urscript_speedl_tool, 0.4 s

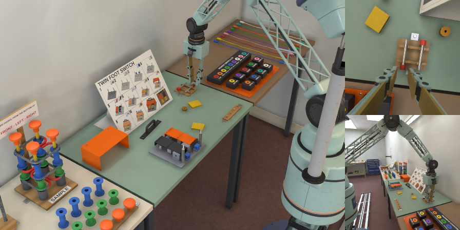R 139 1390 2237, 0 100 0, -82 0 58, 32. Base. Camera 1443, 1 59 81, 100 -1 0

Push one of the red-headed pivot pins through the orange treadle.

speedl(in_tool([0.000, -0.001, 0.031, 0.00, 0.00, 0.00]), a=5)
rq_move(209)
set_base([0.000, 0.000, 0.000])
